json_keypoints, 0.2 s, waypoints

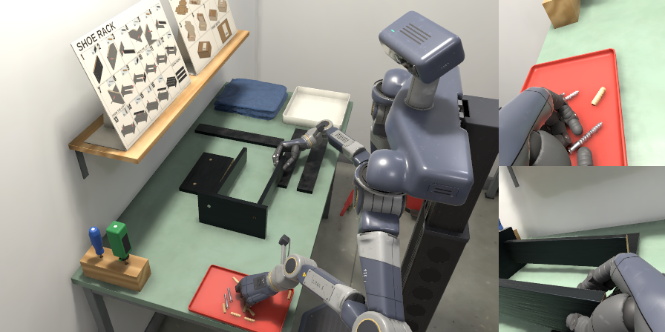R 422 -290 59, 11 83 -55, 98 1 21, 9, tips 17 35 124, 21 60 126, 4 57 125, -13 54 122, -27 53 109. L 362 254 0, 10 -26 -96, -93 -36 0, 7, tips 18 -32 106, 18 -63 108, 6 -43 74, -10 -40 66, -21 -39 60. Base. Camera 138 1000 1093, 24 -75 -62, -95 -31 0
{"right": {"points": [409.1, -389.4, 125.0, 408.3, -290.0, 56.3, 436.5, -289.6, 62.5], "thumb": [16.5, 34.7, 123.8], "index": [21.4, 60.0, 125.6], "middle": [4.4, 57.2, 125.1], "ring": [-13.0, 54.2, 121.5], "little": [-26.9, 53.2, 108.6]}, "left": {"points": [349.8, 284.4, 115.4, 349.5, 248.8, 0.0, 374.2, 258.5, 0.0], "thumb": [17.7, -31.6, 106.4], "index": [18.0, -62.8, 108.0], "middle": [6.5, -43.5, 74.1], "ring": [-9.8, -40.4, 65.7], "little": [-21.1, -39.0, 59.6]}, "base": [0.0, 0.0, 0.000]}

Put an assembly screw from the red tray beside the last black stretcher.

{"right": {"points": [409.4, -388.8, 122.8, 412.6, -289.5, 54.7, 432.2, -289.3, 58.9], "thumb": [16.5, 81.7, 94.8], "index": [19.3, 29.0, 109.6], "middle": [4.9, 43.2, 117.9], "ring": [-11.6, 46.0, 117.7], "little": [-26.9, 53.1, 108.5]}, "left": {"points": [350.1, 284.1, 115.3, 352.5, 249.7, 0.0, 371.7, 257.1, 0.0], "thumb": [17.7, -35.6, 106.4], "index": [18.0, -57.9, 108.0], "middle": [6.4, -43.7, 73.6], "ring": [-9.9, -40.4, 65.0], "little": [-20.8, -39.0, 59.8]}, "base": [0.1, 0.0, 0.000]}
